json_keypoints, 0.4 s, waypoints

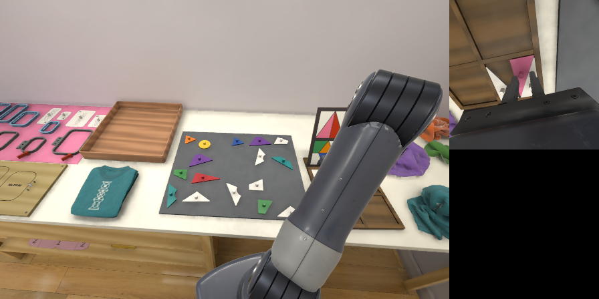R 341 -370 47, 0 0 -100, 19 98 0, 25. Base. Camera 17 130 690, 66 -19 -73, -28 -96 0
{"arm": {"points": [340.9, -369.8, 166.9, 336.9, -392.5, 47.0, 345.7, -348.2, 46.9]}, "base": [0.0, 0.0, 0.000]}

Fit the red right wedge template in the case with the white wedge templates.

{"arm": {"points": [392.5, -226.7, 181.9, 383.5, -247.6, 62.0, 401.9, -206.3, 61.9]}, "base": [0.0, -0.1, 0.000]}
